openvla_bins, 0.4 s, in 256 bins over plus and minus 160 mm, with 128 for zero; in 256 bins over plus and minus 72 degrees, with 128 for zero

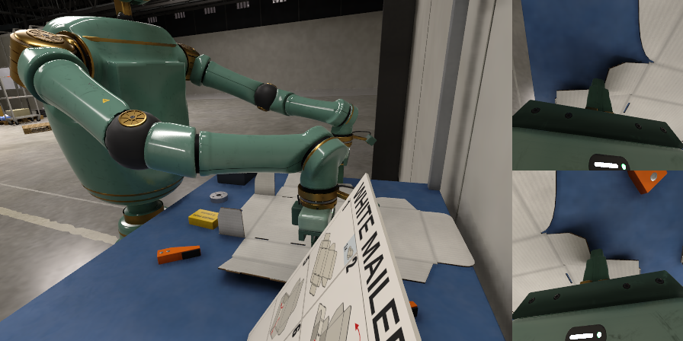R 117 169 547, 7 94 32, -36 32 -88, 0. L 260 36 905, 6 94 33, -35 33 -88, 0. Base. Camera 377, -6 -94 -33

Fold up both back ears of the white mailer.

137 97 146 140 129 123 0 116 117 94 116 127 132 0 128 128 128
